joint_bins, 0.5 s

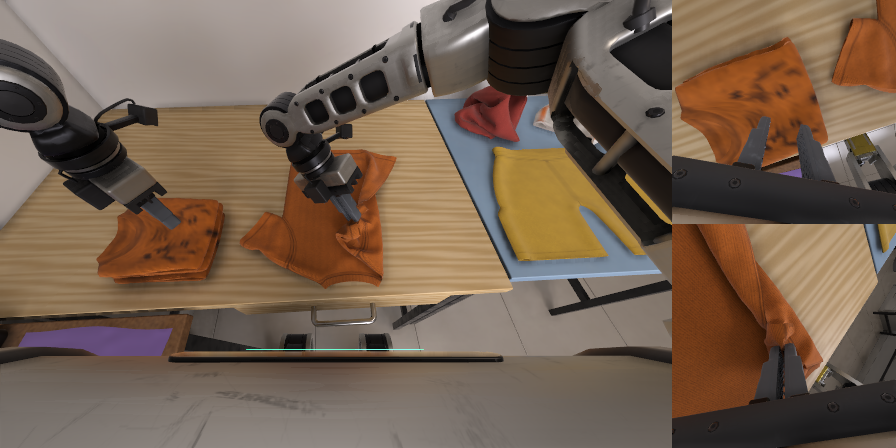R joints 100 -7 -122 78 116 -94 101, 364 -33 859, -25 -51 -82, -36 -74 57, 4. L joints 114 77 -117 131 92 -84 20, 323 294 917, 0 0 -100, -54 -84 0, 32. Torso joints 373. Base. Head 0 58. Camera 109 0 1232, 53 0 -85, 0 -100 0

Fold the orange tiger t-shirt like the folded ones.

127 128 127 131 125 130 128 15 128 128 128 128 128 128 128 74 128 128 128 128 128 128
